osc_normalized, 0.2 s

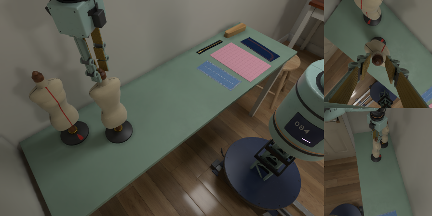R 672 -566 395, 0 0 -100, -82 -57 0, 45. Camera 838 -38 858, -39 -47 -80, -77 64 0

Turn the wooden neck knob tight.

[0.000, -0.001, 0.000, 0.001, 0.000, -0.006, 0.78]
